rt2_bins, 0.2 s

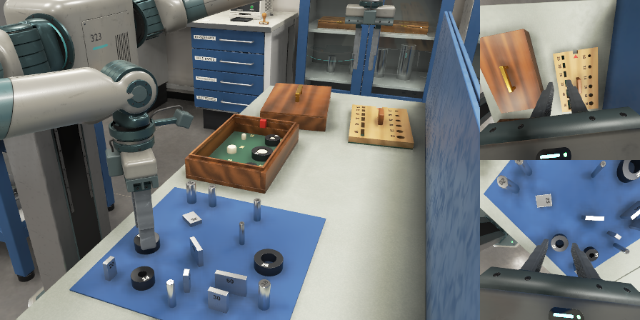R 424 -373 37, 0 0 -100, 64 -77 0, 57. L 706 401 166, 0 0 -100, 100 8 0, 32. Base. Camera 788 -891 484, -30 84 -45, 94 34 0

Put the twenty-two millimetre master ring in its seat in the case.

0 128 128 118 128 128 128 141 128 128 128 128 128 128 192 128 128 128
